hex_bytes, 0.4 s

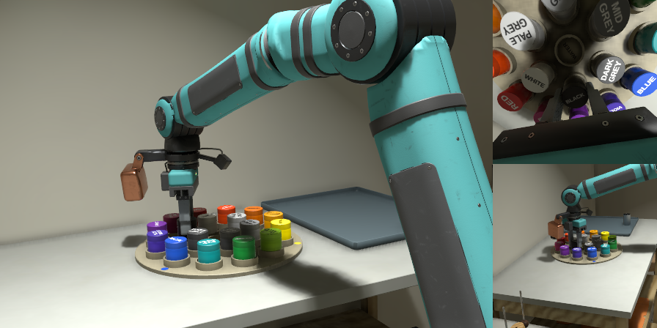R -135 312 1108, 0 100 0, -1 0 -100, 40. Camera 362, -1 17 99, 100 5 0

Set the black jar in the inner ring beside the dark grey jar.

8007F9849800800800B08
